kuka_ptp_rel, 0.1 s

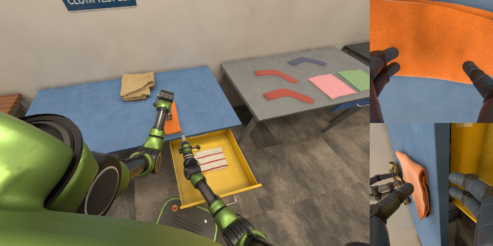R joints -50 3 69 27 36 154, 509 191 823, 74 50 -45, -37 -26 -89, 49, tips 0 -34 145, 12 33 146, -12 33 146. L joints 10 21 84 -16 -67 -155, 645 350 866, 1 0 -100, 83 55 1, 90, tips 0 54 145, 12 -53 147, -12 -53 147. Torso joints 638. Base. Head 20 55. Camera 101 26 1633, 54 20 -82, 34 -94 0

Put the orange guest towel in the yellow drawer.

R: PTP_REL {A1 -0.03, A2 0.87, A3 -1.45, A4 -0.25, A5 1.06, A6 0.30}
R: GRIP(49.8)
L: PTP_REL {A1 0.19, A2 0.43, A3 -1.54, A4 -0.03, A5 1.12, A6 0.15}
L: GRIP(90.0)
